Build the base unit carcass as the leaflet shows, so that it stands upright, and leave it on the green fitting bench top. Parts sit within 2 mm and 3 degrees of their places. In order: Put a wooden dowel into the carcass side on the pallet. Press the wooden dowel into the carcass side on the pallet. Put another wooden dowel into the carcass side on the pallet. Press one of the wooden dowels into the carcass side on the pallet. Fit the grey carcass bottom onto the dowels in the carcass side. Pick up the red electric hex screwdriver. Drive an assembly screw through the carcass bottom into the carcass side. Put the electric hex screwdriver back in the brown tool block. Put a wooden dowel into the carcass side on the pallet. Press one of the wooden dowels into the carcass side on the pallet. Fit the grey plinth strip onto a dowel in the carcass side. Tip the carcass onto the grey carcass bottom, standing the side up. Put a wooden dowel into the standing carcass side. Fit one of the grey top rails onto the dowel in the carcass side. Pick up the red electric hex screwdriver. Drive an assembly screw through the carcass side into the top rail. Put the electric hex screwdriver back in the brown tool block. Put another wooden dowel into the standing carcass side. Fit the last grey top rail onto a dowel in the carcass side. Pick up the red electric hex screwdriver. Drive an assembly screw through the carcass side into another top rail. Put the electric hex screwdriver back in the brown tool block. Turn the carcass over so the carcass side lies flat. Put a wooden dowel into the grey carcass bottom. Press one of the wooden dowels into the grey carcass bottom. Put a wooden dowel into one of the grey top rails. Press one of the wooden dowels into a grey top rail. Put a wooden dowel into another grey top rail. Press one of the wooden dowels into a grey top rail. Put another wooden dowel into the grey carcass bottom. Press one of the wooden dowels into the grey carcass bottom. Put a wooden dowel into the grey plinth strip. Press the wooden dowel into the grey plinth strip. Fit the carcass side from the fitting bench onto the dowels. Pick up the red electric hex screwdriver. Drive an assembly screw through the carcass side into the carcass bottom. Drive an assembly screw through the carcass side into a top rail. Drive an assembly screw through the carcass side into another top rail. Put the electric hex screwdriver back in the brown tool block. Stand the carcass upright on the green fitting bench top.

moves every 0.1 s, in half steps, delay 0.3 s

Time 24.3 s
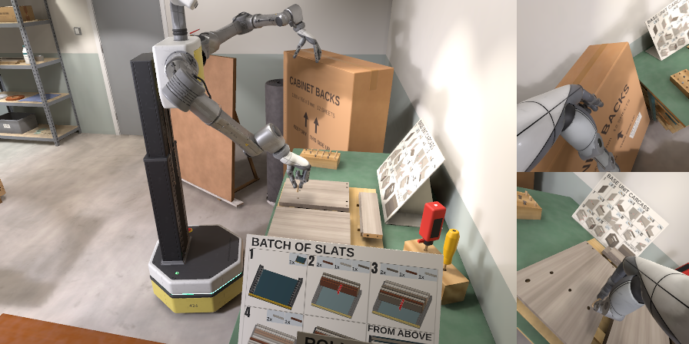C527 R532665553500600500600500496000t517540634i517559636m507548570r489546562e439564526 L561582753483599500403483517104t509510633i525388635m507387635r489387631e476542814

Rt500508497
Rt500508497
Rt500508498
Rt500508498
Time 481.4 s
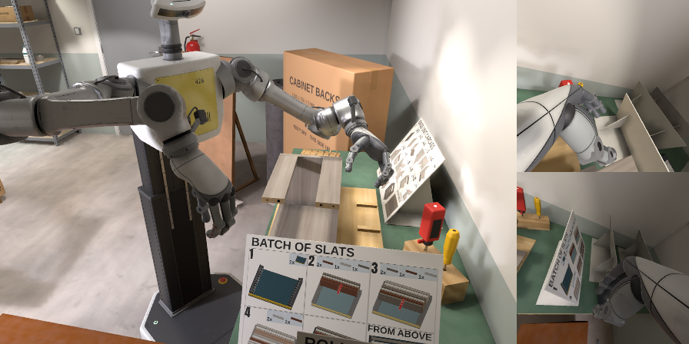C527 R472594396489599513577517438020t516533634i525569635m506568635r489569632e369545418 L565606462455545423411473537067t512491634i525408635m506408635r489407631e559617592

hold
hold
hold
hold
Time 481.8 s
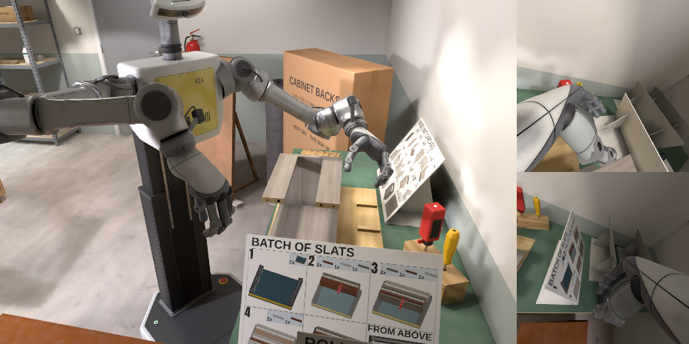C527 R472594396489599513577517438020t516533634i525569635m506568635r489569632e369545418 L565606463455544423411473536067t512491634i525408635m506408635r489407631e559617592

L516500502512496496500
L537504499524492492500
L552506494535488488500
L560506493540486485500
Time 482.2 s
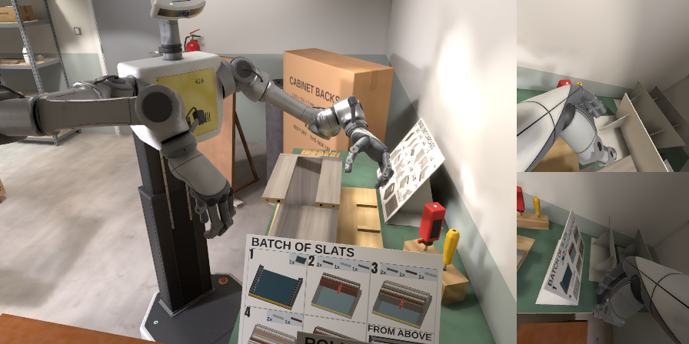C527 R472594396489599513577517438020t516533634i525569635m506568635r489569632e369545418 L565606463455546423411473536067t512491634i525408635m506408635r489407631e560615591

L565504493543486484500
L564506495544484485500
L564506495544484485500
L563508492543484482500
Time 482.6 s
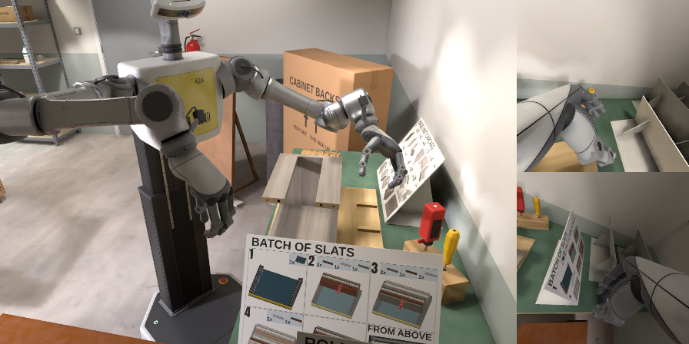C527 R473594396489599513577517438020t516533634i525569635m506568635r489569632e369545418 L578609462467568435406473520067t512491634i525408635m506408635r489407631e566602581

L563508492543484482500
L564510490545484483500
L564510490545486483500
L564514490543486482500
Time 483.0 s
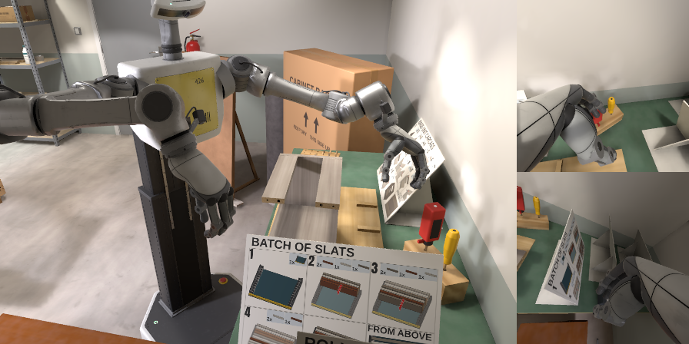C527 R472594396489599513577517438020t516533634i525569635m506568635r489569632e369545418 L593612461482589458402481501067t512491634i525408635m506408635r489407631e568590565

L557524492538486485500
L547536495533488487500
L529540498521492491500
L510536502
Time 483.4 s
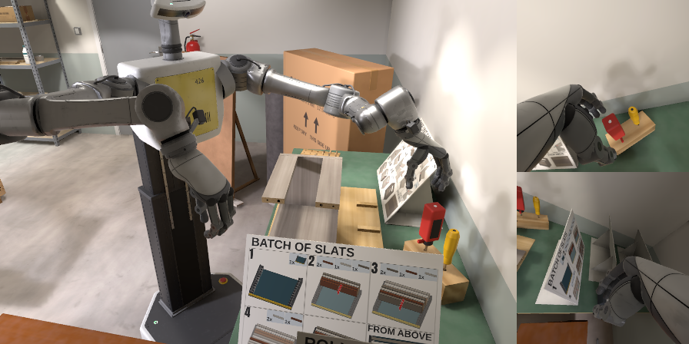C527 R472594396489599513577517438020t516533634i525569635m506568635r489569632e369545418 L609616460495599489401493486067t512491634i525408635m506408635r489407631e563581546

L500524504500500496500
hold
hold
L499500502500500500500
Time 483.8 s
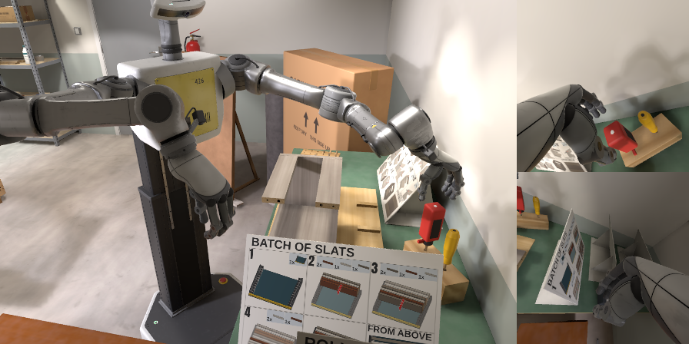C527 R472594396489599513577517439020t516533634i525569635m506568635r489569632e369545418 L614624459499600502402500480067t512491634i525408635m506408635r489407631e559582539

hold
hold
L498508506500508500500e503498503
L500522506500516500500
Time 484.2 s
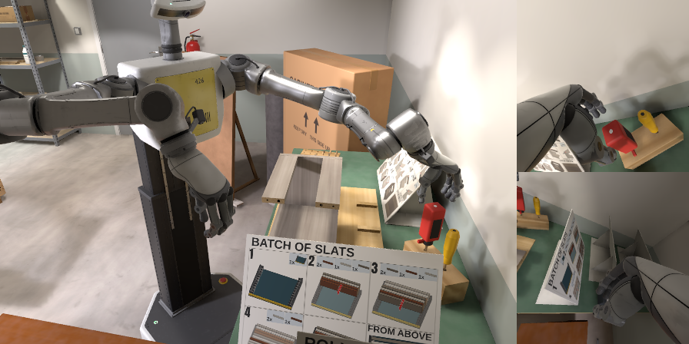C527 R472594396489599513577517438020t516533634i525569635m506568635r489569632e369545418 L614624459500600501402501481067t512491634i525408635m506408635r489407631e559582539

L502536507500516500500
L500548506500510500500
L499556504
L499556502498502499500
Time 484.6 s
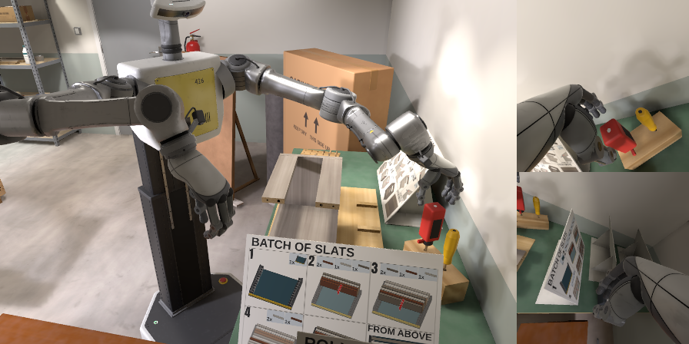C527 R472594396489599513577517439020t516533634i525569635m506568635r489569632e369545418 L614628459501600502401501488067t512491634i525408635m506408635r489407631e560584542

L499546504
L498536506
L499518504
hold
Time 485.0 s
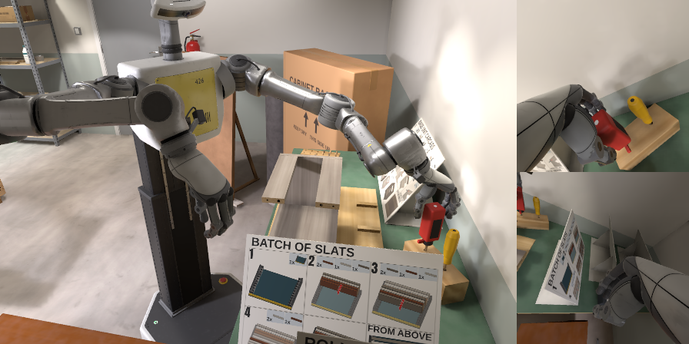C527 R472594396489599513577517438020t516533634i525569635m506568635r489569632e369545418 L615640459501600502400501492067t512491634i525408635m506408635r489407631e559590543

hold
Lt500497500i500502500m500502500r500502500
L499498504t501494500i500505500m500505500r500505500
Lt501494500i500505500r500505500
Lt501495500i500505500m500505500r500505500
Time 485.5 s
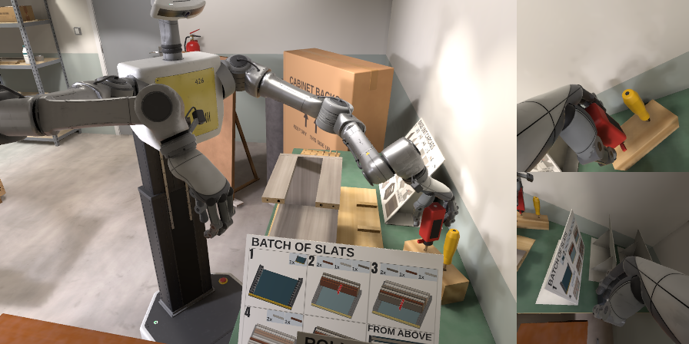C527 R472594396489599513577517438020t516533634i525569635m506568635r489569632e369545418 L614644460501600501400501492066t512490634i525408635m506408635r489407631e558591543

Lt501496500i500505500m500505500r500505500
Lt501496500i500505500m500505500r500505500
Lt501496500i500505500m500505500r500505500
Li500505500m500505500r500505500
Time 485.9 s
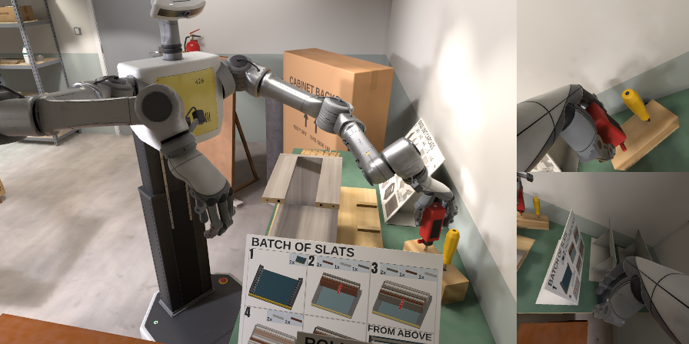C527 R472594396489599513577517439020t516533634i525569635m506568635r489569632e369545418 L614644460501600501400501492053t513484634i525414635m506414635r489414631e558591543

Lt500497500i500505500m500505500r500505500
Lt500497500i500505500m500505500r500505500
Lt501496500i501500500m500505500r500505500
Li500499500m500505500r500505500
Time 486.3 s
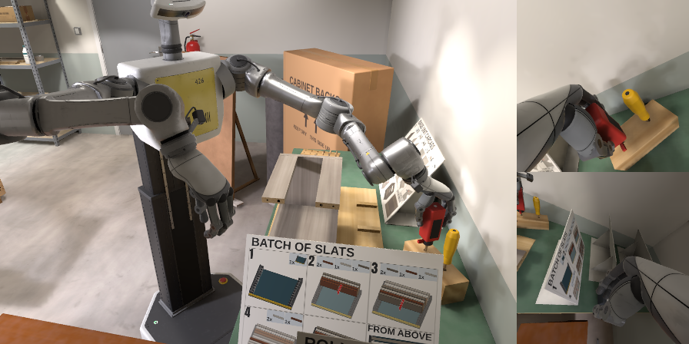C527 R472594396489599513577517439020t516533634i525569635m506568635r489569632e369545418 L614644460501600501400501492043t514480634i525420635m506421635r489420631e558591543

Lt500491499i499506499m500503499r500505500
Lt503471492i498518496m500509497
Lt505453481i498528491m500515494
Lt506449476i498531489m500517493
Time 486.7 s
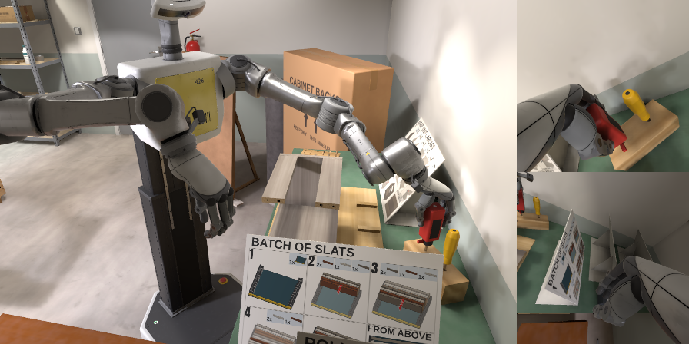C527 R472594396489599513577517439020t516533634i525569635m506568635r489569632e369545418 L615644460501600501400501492040t514478634i525421635m506423636r489426631e558591543

Lt507449475i497533488m499519492r500501500
Lt507449476m499520493r500503500
Lt506450476
Lt507450475m499521492r500508498
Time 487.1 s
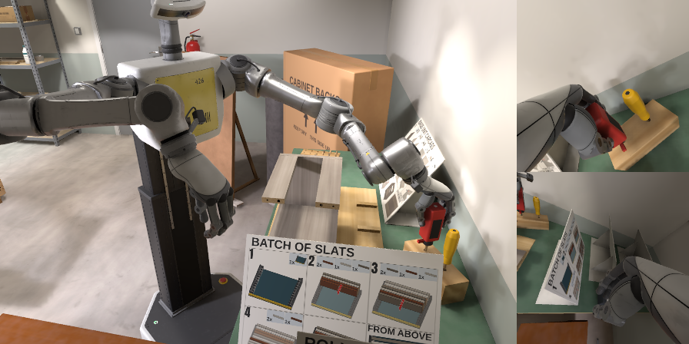C527 R472594396489599513577517439020t516533634i525569635m506568635r489569632e369545418 L614644460501600501400501492036t514475634i527423635m507423636r489428631e558591543

Lt507449475r500508497
L499494504t507449475r500507498
L499472504t507449475r500503499
L499444502t507449475i496534488r500501500
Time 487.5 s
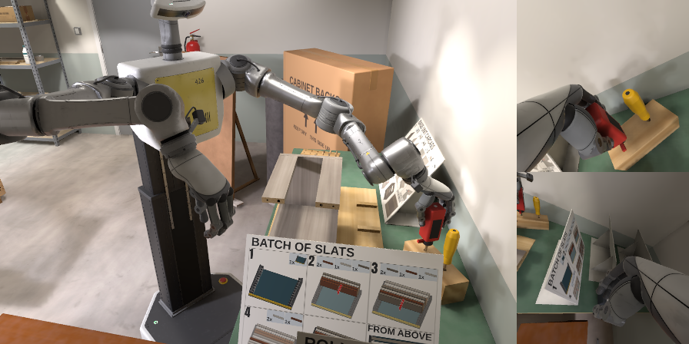C527 R472594396489599513577517439020t516533634i525569635m506568635r489569632e369545418 L614644460501600501400501492035t514475634i526423635m507423636r489433630e558591543

L497424503t507449475r500498501e509458493
L496418505t507449474i494533487
L498418512500506500500t507449475i491531488r500500501
L495422519499514502500t507449474r500501500
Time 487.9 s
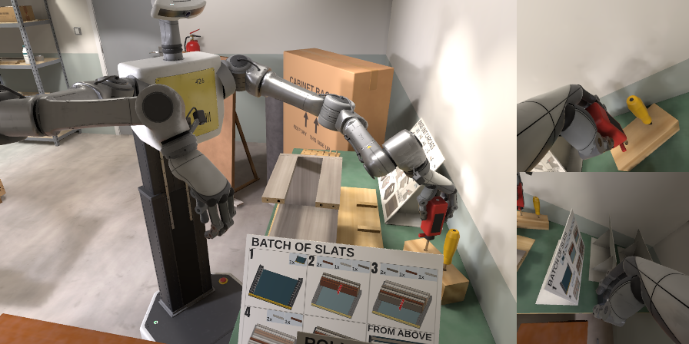C527 R473594396489599513577517439020t516533634i525569635m506568635r489569632e369545418 L614635459501600501400501492035t514475634i530424636m507423636r489435630e560587544

L491420539499526502500t507449475i499534487r500499500
L488416558502540501500t507449475r500496501
L487418566502544501500t507449475r500497500e536464589
L487426561499542502500t506449475r501500500e528464582
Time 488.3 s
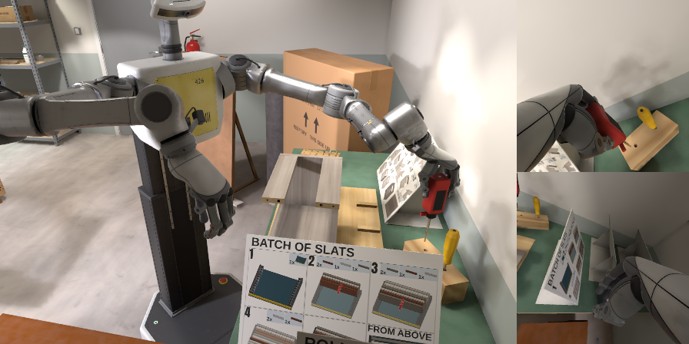C527 R472594396489599513577517439020t516533634i525569635m506568635r489569632e369545418 L613618463501600501400501503035t514475634i522423636m505424636r488434631e566580552

L489442545499532502500t506449475r501502499e517470560
L491460529501522503500t506449475r501503499e509480533
L495480513502512501500t506449475r500501500
Lt506449475
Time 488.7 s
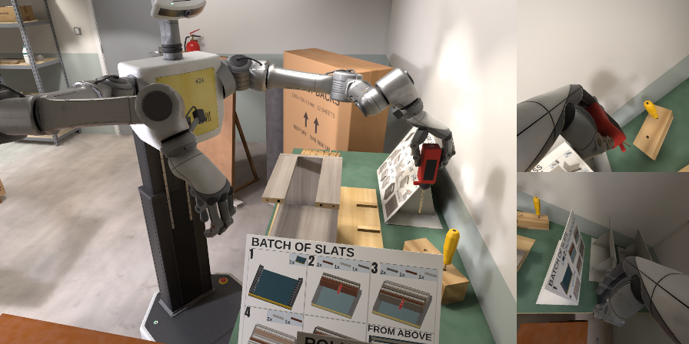C527 R472594397489599513577517438020t516533634i525569635m506568635r489569632e369545418 L611602476502600501405502532035t514475634i522423636m505424636r488434630e572572571

L499496502t506449475
Lt505449475r501499500
Lt505449475r501498501
Lt505449475
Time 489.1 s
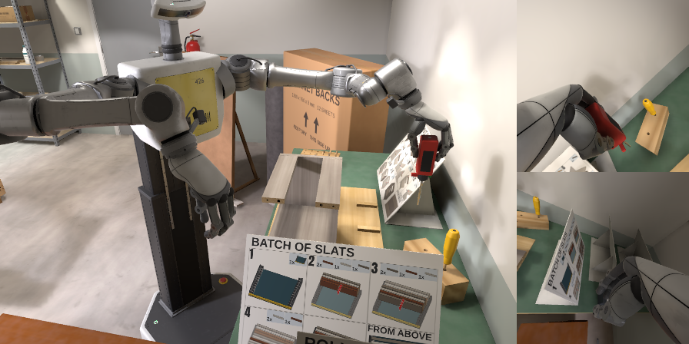C527 R473594396489599513577517439020t516533634i525569635m506568635r489569632e369545418 L610600477502600501407501537035t514475634i522423636m505424636r488434630e573571573

Lt505449475r501500500 B499500503
Lt505449475r500499500 B496499512
Lt505449475r500498500 B491497524
Lt504449475r500499500 B486495537
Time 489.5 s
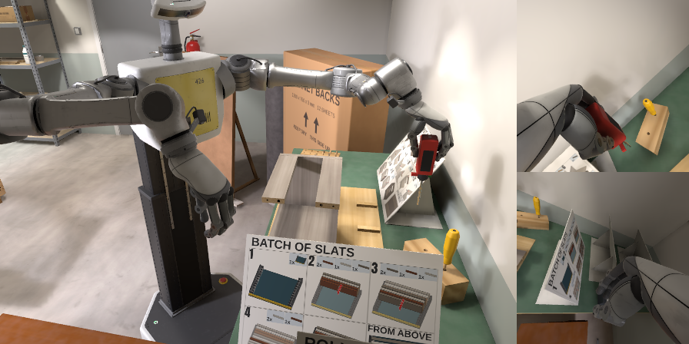C527 R473594396489599513577517439020t516533634i525569635m506568635r489569632e369545418 L610600478501600501407501537035t514475634i522423636m505424636r488434631e573571574

Lt504449475r501501500 B482494548
Lt504450475r501502500 B479493557
Lt504449475 B476492565
Lt504449475r500498501 B475491571
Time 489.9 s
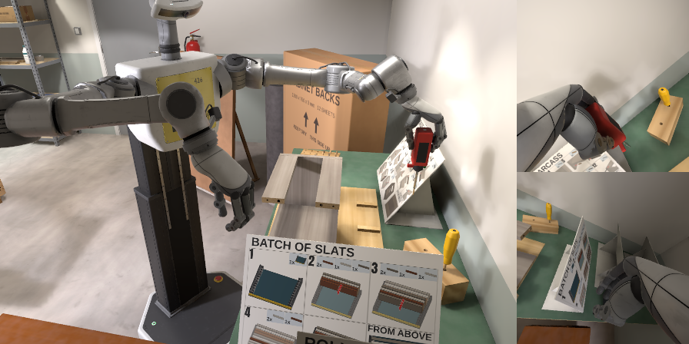C527 R486594406488599512583517447020t516533634i525569635m506568635r489569632e380545417 L614600501501600502404501526035t514475634i522423636m505424636r488434630e566571593

Lt504449475r500496501 B474490574
Lt503449475 B473490574
Lt503450475r500497500 B474490572
Lt503450475r501500500 B476491568
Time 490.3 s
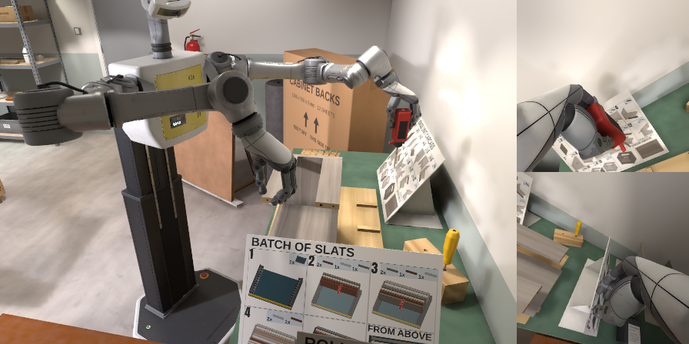C527 R508594429485599509593517466020t516533634i525569635m506568635r489569632e402545417 L613600550501600502400501505035t514475634i522423636m505424636r488434631e546571629

Lt503450475r501501500 B478492561
Lt503450475r501503499 B481494552
L499496497500500500500t502450475r500499500 B485495543
Lt502449475r500498501 B489496531
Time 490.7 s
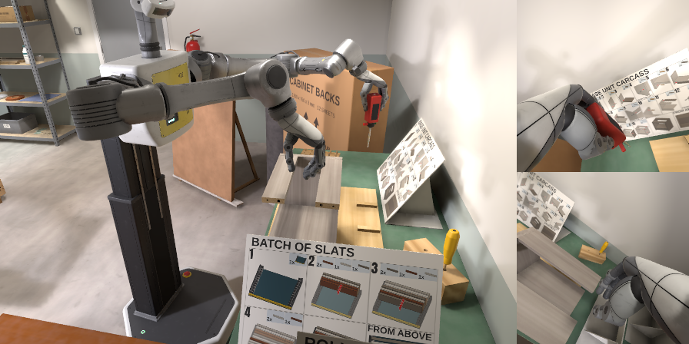C527 R523594456484599505598517486020t516533634i525569635m506568635r489569632e423545422 L601600595501600502401501485035t514475634i522423636m505424636r488434630e520571659

Lt502449475r500499500 B493498517
Lt502450475r501501500
Lt502450475r501499500
Lt502450475r501500500
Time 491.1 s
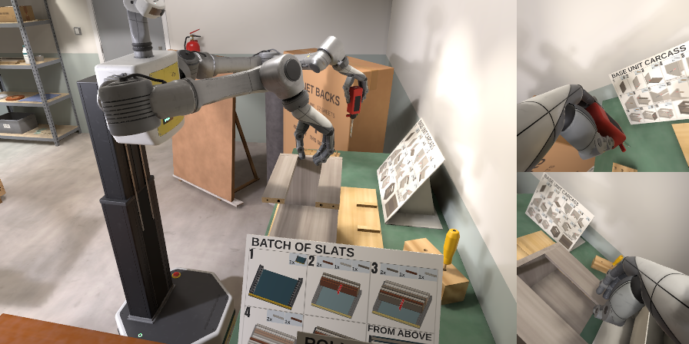C527 R529594469483599504598517496020t516533634i525569635m506568635r489569632e433545426 L593600616500600501403501475035t514475634i522423636m505424636r488434630e506571671

Lt501450475r500499500
Lt501450475r500501500
Lt501450475
Lt501450475
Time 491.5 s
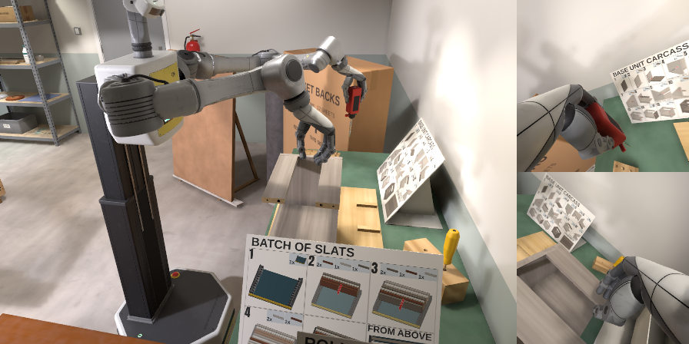C527 R530595469483599504598517496020t516533634i525569635m506568635r489569632e433545426 L593600615500600502403501475035t514475634i522423636m505424636r488434630e506571671

Lt501450475r500498501
Lt501450475r500497501
Lt500450476
L492498505500504500500t500450476
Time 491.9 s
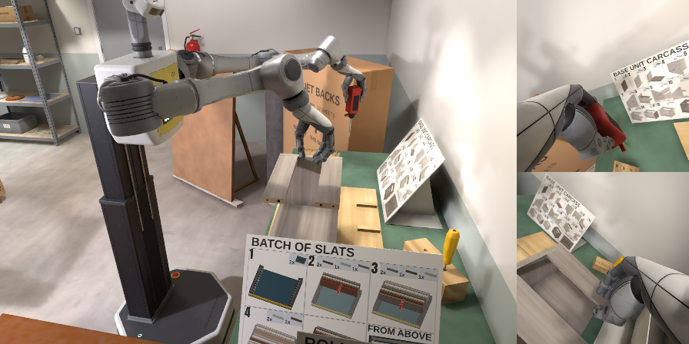C527 R529594469483599504599517496020t516533634i525569635m506568635r489569632e433545425 L593600615500600502403501475035t514475634i522423636m505424636r488434630e506571671

L479504515500516500500t500450476
L466512527500530500500t500450476i500533487
L455520538498540499500t500450476
L449524543497546501500t499450476i498533488r501499500
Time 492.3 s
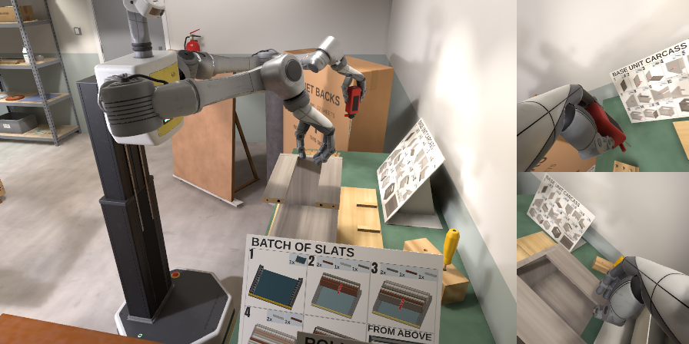C527 R529594468483599504598517496020t516533634i525569635m506568635r489569632e433545425 L591601617500600502402501480035t514475634i522423636m505424636r488434631e504572674

L448524544499548502500t499450476i495530489r501503499
L449524543499548502500t500450476
L447524542499548502500t500450476r500503499
L447524542497548501500t500450476r500499500
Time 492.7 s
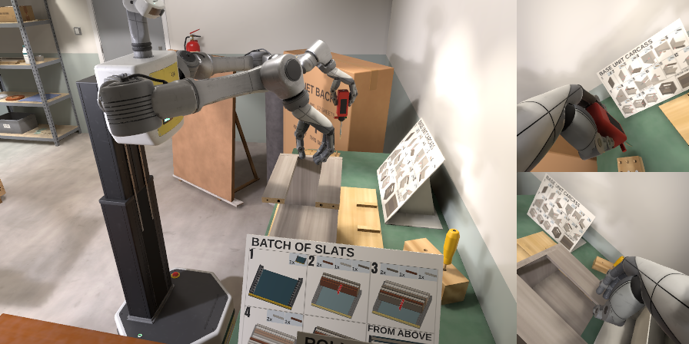C527 R529594469483599504599517496020t516533634i525569635m506568635r489569632e433545425 L581607625501600501401500513035t514475634i527423636m506424636r489432631e493573690

L449524543497548501500t500450476
L450524541499548502500t500450476e456476537
L453522540499546502500t500450476r500502499
L459520534497538501500t500450476r500504499
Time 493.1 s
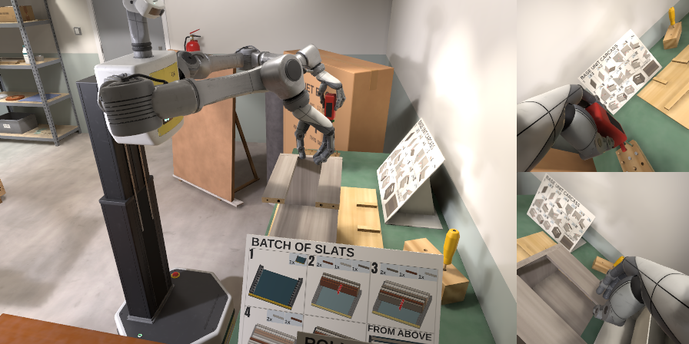C527 R529594469483599504598517496020t516533634i525569635m506568635r489569632e433545425 L570613634501600501412500548035t514475634i528424636m507423636r489434630e479570703

L469514524497528501500t500450476
L479506515500518500500t500450476r500500501
L489500506t500450476r500495502
L496496500499502502500t500450476r500494502
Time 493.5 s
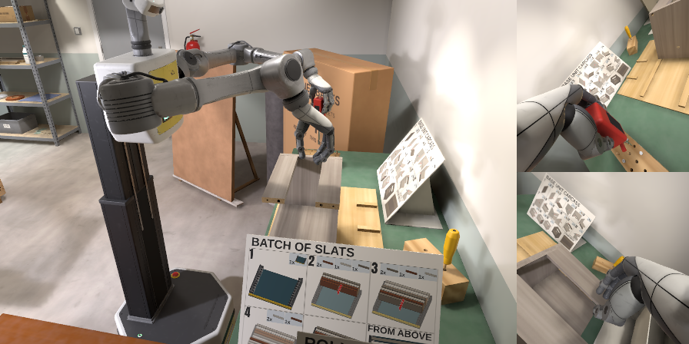C527 R529594469483599504598517496020t516533634i525569635m506568635r489569632e433545425 L562618642500600500430500571035t514475634i528424636m507423636r489437629e471565709

Lt500450476
L496496499t500450476r500499500
L496502499t500450476r500503499
L497520501499500502500t501450476r500504498
